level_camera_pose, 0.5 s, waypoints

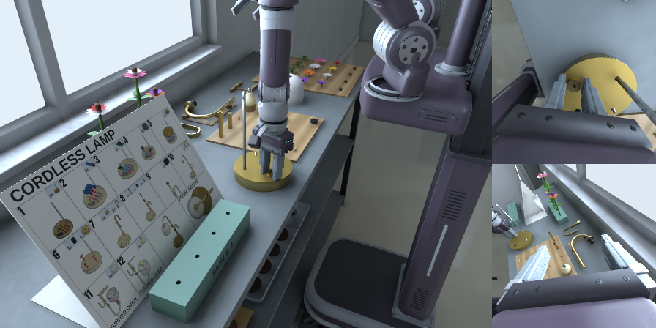R 0 299 1394, -63 49 -61, -69 1 72, 94. L 65 573 840, 1 100 0, -74 1 67, 30. Base. Camera 1421, 0 55 84, 100 0 0
R500575598437549439431501572094 L516643460501600500426501567030 B500500500

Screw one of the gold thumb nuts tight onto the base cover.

L516643460501600500404501470030
